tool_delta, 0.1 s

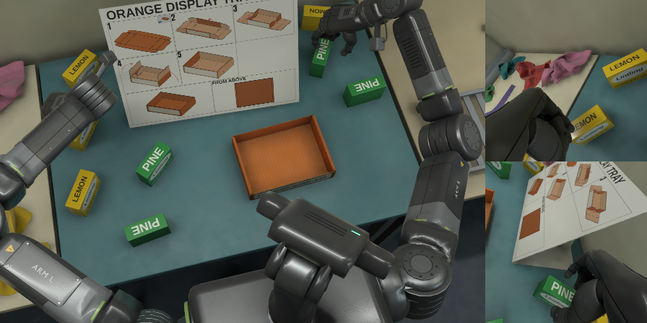R 215 1052 707, -2 100 -1, -95 -1 30, 32, tips 15 15 125, 15 79 126, 6 44 75, -10 40 66, -21 39 59. L -367 1053 513, 0 100 -1, 95 0 -31, 0, tips 21 -44 81, 18 -47 124, 6 -43 74, -10 -40 66, -22 -39 60. Base. Camera 1939, 1 93 37, 100 -1 0

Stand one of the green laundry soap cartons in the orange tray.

R501498499500500500499t500500500i500500500m500500500r500500500l500500500 L499502498500500500501t501499501i500499500m500500500r500501500l500500500 B523503505
